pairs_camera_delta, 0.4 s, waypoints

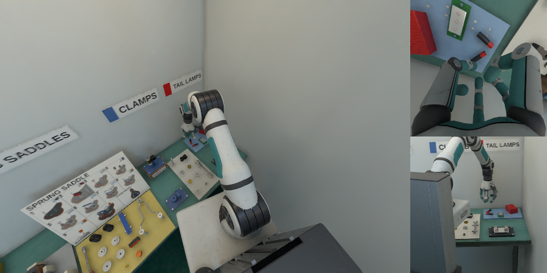R -117 -9 1046, 0 64 76, -97 18 -16, 24, tips 0 -19 146, 26 -9 108, 13 17 146, -12 17 145, -26 -9 109. Base. Camera 1737, 0 -65 -76

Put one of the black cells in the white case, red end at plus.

position x=+0 y=+9 z=+12 rotation rx=+0.0 ry=-0.7 rz=-0.3 grip=+2 thumb thumb_x=+0 thumb_y=+0 thumb_z=+0 index index_x=+1 index_y=+0 index_z=+0 middle middle_x=+1 middle_y=+1 middle_z=+1 ring ring_x=-1 ring_y=+2 ring_z=+2 little little_x=+0 little_y=+0 little_z=+0 | base forward=+0 left=+1 turn_left=+0.0
